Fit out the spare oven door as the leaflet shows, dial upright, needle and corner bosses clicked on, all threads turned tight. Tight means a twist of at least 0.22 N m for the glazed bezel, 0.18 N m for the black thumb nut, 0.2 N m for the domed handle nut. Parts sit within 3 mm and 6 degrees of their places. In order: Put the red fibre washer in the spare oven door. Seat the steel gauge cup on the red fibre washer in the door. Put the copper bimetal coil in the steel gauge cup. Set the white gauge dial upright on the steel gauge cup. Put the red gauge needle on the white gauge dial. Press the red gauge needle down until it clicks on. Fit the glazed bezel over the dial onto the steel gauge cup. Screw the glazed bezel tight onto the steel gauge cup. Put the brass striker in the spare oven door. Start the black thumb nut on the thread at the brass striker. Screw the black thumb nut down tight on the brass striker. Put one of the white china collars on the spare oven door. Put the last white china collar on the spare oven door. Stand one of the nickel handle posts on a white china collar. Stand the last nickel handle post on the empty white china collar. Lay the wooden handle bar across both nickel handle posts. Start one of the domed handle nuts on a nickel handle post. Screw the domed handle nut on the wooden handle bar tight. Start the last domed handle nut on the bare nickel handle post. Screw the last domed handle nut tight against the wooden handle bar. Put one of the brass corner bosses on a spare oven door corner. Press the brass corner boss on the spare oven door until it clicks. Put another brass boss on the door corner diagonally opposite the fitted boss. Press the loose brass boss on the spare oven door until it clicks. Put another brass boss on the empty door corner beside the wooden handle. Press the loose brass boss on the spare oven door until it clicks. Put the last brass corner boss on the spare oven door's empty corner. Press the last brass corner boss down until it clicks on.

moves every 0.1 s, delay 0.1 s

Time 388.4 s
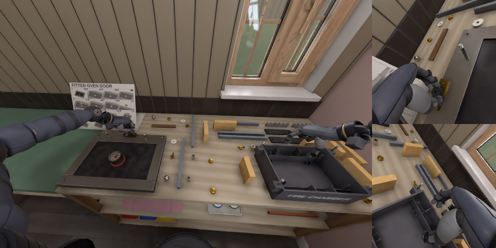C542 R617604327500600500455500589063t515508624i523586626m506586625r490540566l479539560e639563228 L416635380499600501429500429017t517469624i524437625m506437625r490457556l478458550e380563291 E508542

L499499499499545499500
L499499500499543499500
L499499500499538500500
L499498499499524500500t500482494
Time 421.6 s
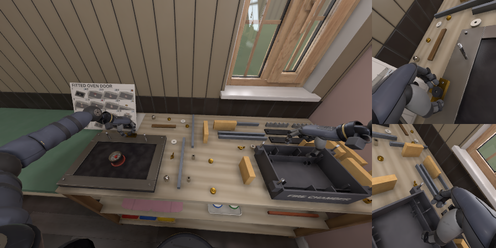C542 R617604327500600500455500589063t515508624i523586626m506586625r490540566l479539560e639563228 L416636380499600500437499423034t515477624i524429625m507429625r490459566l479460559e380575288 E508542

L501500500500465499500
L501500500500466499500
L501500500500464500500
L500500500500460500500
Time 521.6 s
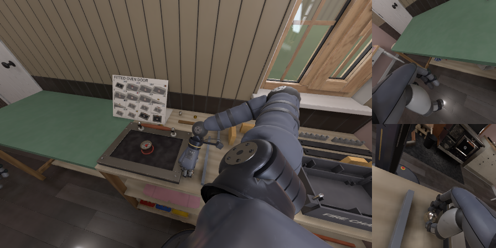C542 R507646323500600500448500414018t515528624i523562626m506560625r490540564l479539557e584557340 L336612300500600500560500420030t515476625i524431625m506431626r490460566l479461560e382574207 E449542

R499494501500499500500r500500497l500500498
R499484502500498500500r500500497l500500498
R496475509500494500500i497488496r500500497l500500498
R491471521499489500500
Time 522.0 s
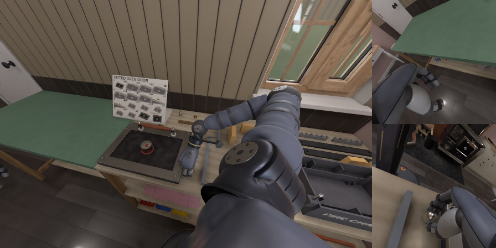C542 R507643323500600500450500414017t515529624i525562626m507560625r490540560l479540554e584556340 L336612299500600500560500420030t515476625i524431625m506431626r490460566l479461560e382574207 E449542

R487473530499485500500r500501498l500501498
R485478534500483500500
R485483534500482500500
R486485533500483500500r500501499l500501499
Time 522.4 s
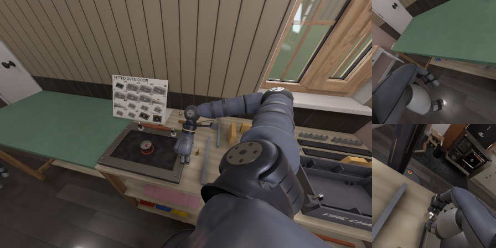C542 R502632335500600500468500405017t515529624i524562626m507560625r490541558l478541552e579560343 L336612300500600500560500420030t515476625i524431625m506431626r490460566l479461560e382574207 E449542

R486487532500483500500
R486488531501482499500
R487488531501482499500r499501499e467510513
R487487531500483500500
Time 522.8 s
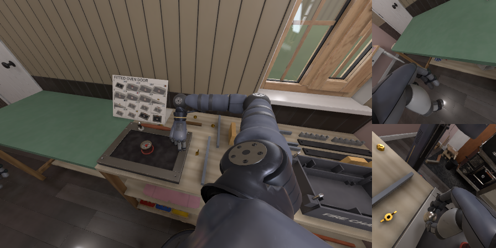C542 R496626349500600500494500400017t515529624i524562626m507560625r490541557l478542551e567569349 L335612300500600500560500420030t515476625i524431625m506431626r490460566l479461560e382574207 E449542

R487487531500483500500
R487487530500482500500
R486488532501482500500e463497509
R485488534501483500500e462485509
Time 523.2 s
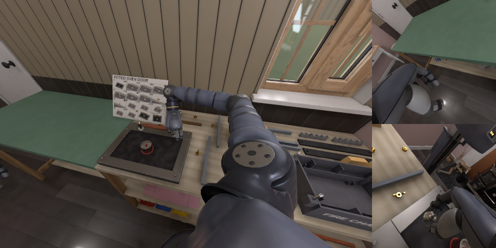C542 R491620362500600499520499402017t515529624i524562626m507560625r490542556l478542551e553571354 L336612300500600500560500420030t515476625i524431625m506431626r490460566l479461560e382574207 E449542

R484491535501484500500e459474509
R485497534501485500500e458471507
R488504529501489500500e464480503
R494512518501493500500e478495500
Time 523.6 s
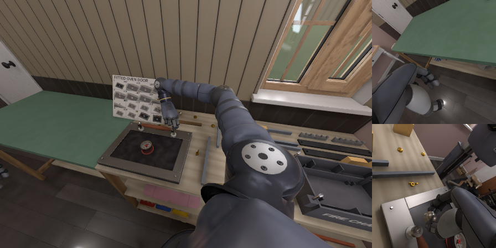C542 R485617375500600499541499409017t515529624i524562626m507560625r490542556l478542551e535563357 L336612300500600500560500420030t515476625i524431625m506431626r490460566l479461560e382574207 E449542

R499515507e490503500
R501509501501499500500
hold
hold
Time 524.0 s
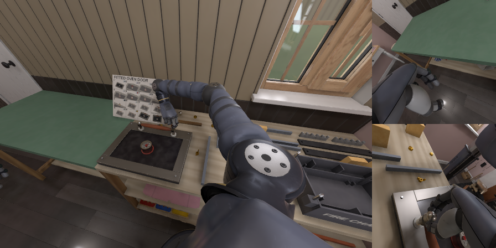C542 R483621382500600499549500413017t515529624i524562626m507560625r490542556l478542551e529561357 L335612299500600500560500420030t515476625i524431625m506431626r490460566l479461560e382574207 E449542

hold
R499500500
R499501499
R498503498
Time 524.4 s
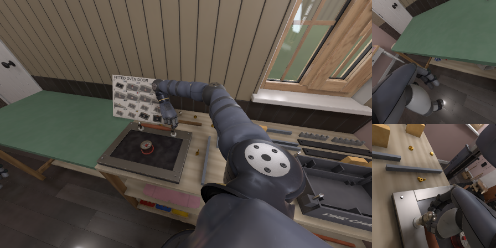C542 R483621382500600500549500413017t515529624i524562626m507560625r490542556l478542551e529561357 L336612300500600500560500420030t515476625i524431625m506431626r490460566l479461560e382574207 E449542

R499504498
R500505500
R500505500
R500505500
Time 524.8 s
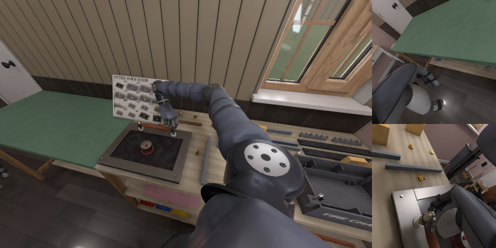C542 R482623381500600500549500413017t515529624i524562626m507560625r490542556l478542551e529562357 L336612300500600500560500420030t515476625i524431625m506431626r490460566l479461560e382574207 E449542

hold
hold
hold
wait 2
R500501500500522500500
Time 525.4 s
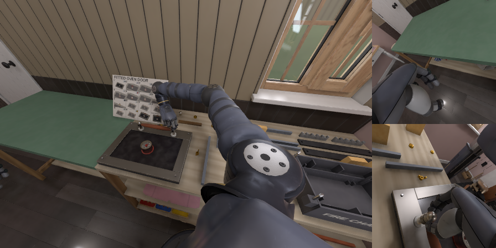C542 R482624381500600500549500413017t514529624i524562626m507560625r490542556l478542551e529563357 L336612300500600500560500420030t515476625i524431625m506431626r490460566l479461560e382574207 E449542

R500501500500545500500
R500500501500555500500e534501500
R500501501500556500500
R500500501500556500500
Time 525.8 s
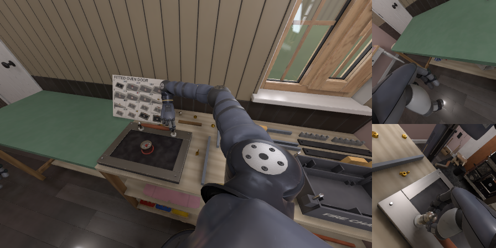C542 R482624381500600500499500400017t514529624i524562626m507560625r490542556l478542551e537564357 L336612300500600500560500420030t515476625i524431625m506431626r490460566l479461560e382574207 E449542

R500500501500556500500
R500500501501556500500e553491488
R500500501501555501500i498487496m499492497r500501499
R500500501501553501500
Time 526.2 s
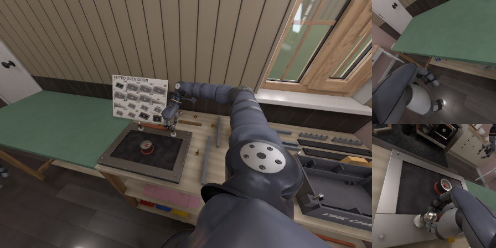C542 R482624382501600500426501433017t514529624i524562626m507560625r490542556l478542551e557562354 L335612300500600500560500420030t515476625i524431625m506431626r490460566l479461560e382574207 E449542

R500500501500550501500
R501501501500544501500
R501501500500539500500
R500501500500536500500
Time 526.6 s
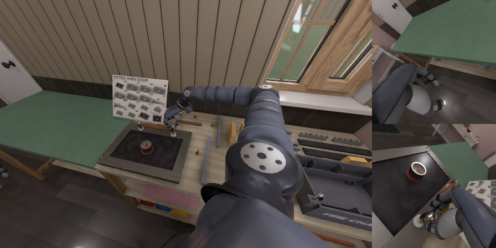C542 R482624382500600500400500499017t514528624i525561626m506560625r490543556l478542551e573559347 L335612300500600500560500420030t515476625i524431625m506431626r490460566l479461560e382574207 E449542

R500501500500535500500
R500501500500534500500
R500501500500535500500
R500501500500537499500t505521494
